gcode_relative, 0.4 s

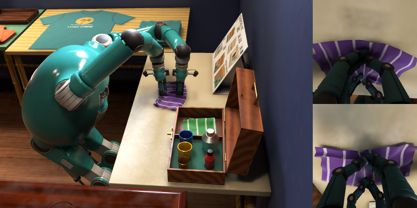R 409 138 818, 9 1 -100, -5 100 1, 0, tips 0 -7 145, 12 7 146, -12 6 147. L 492 140 817, -9 0 -100, 6 -100 -1, 0, tips 0 0 144, 12 1 145, -12 -1 146. Base. Camera 640 -1384 1825, -14 81 -57, 99 13 -6

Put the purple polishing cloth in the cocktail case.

T1 G91 G1 X0.0 Y0.0 Z0.0 A0.0 B0.0 C0.0 S0.2
T2 G91 G1 X-0.4 Y0.0 Z10.0
T2 M100 (thumb) 0.0 23.6 10.7
T2 M100 (index) 0.0 -21.3 7.3
T2 M100 (middle) 0.0 -21.4 8.0
